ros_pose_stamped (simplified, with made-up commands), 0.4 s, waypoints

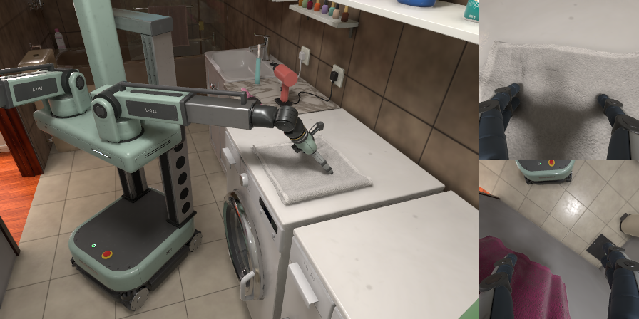R 664 84 927, 0 0 -100, 0 100 0, 126, tips 0 -75 146, 12 74 147, -12 74 147. L -217 839 872, -54 30 -78, 55 84 -5, 120, tips 0 69 145, 12 -68 147, -12 -69 146. Camera 695 1103 1497, -69 -44 -57, -54 84 1
right_pose: {position: {x: 0.6639, y: 0.0842, z: 0.9273}, orientation: {x: 0.000, y: 1.000, z: 0.000, w: 0.000}}
right_gripper: {position: 0.1261}
right_thumb: {thumb_x: 0.0000, thumb_y: -0.0749, thumb_z: 0.1456}
right_index: {index_x: 0.0115, index_y: 0.0736, index_z: 0.1467}
right_middle: {middle_x: -0.0115, middle_y: 0.0736, middle_z: 0.1467}
left_pose: {position: {x: -0.2171, y: 0.8387, z: 0.8718}, orientation: {x: -0.277, y: -0.903, z: -0.069, w: 0.321}}
left_gripper: {position: 0.1202}
left_thumb: {thumb_x: 0.0000, thumb_y: 0.0688, thumb_z: 0.1453}
left_index: {index_x: 0.0115, index_y: -0.0676, index_z: 0.1467}
left_middle: {middle_x: -0.0115, middle_y: -0.0694, middle_z: 0.1463}

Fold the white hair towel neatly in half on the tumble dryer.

right_pose: {position: {x: 0.6637, y: 0.0845, z: 0.9273}, orientation: {x: 0.000, y: 1.000, z: -0.001, w: 0.000}}
left_pose: {position: {x: -0.2197, y: 0.8466, z: 0.8698}, orientation: {x: -0.275, y: -0.904, z: -0.066, w: 0.321}}
left_gripper: {position: 0.1187}
left_thumb: {thumb_x: 0.0000, thumb_y: 0.0695, thumb_z: 0.1456}
left_index: {index_x: 0.0115, index_y: -0.0679, index_z: 0.1466}
left_middle: {middle_x: -0.0115, middle_y: -0.0657, middle_z: 0.1473}
